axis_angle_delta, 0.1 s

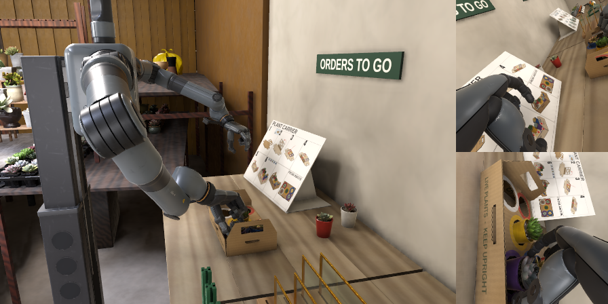R 394 -228 71, 46 -29 -84, 67 73 11, 41, tips 19 6 123, 27 83 125, 6 44 74, -13 41 66. L 528 249 165, 13 -27 -95, -57 76 -30, 39, tips 17 -9 116, 27 -84 117, 6 -43 74, -13 -40 67. Base. Camera 177 -1102 540, 21 94 -26, 98 -22 -1

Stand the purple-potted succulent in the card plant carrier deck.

right position: 0.8 -0.1 2.9; rotation: 0.65 0.18 -0.74 3.8; gripper: 4.1; thumb: 0.0 0.0 0.1; index: 0.0 0.0 0.0; middle: 0.0 0.0 0.3; ring: 0.0 0.0 0.0
left position: 0.0 0.0 0.0; gripper: 3.8; thumb: 0.0 0.0 0.0; index: 0.0 0.0 0.0; middle: 0.0 0.0 0.0; ring: 0.0 0.0 0.0
base: 0.0 0.0 0.0
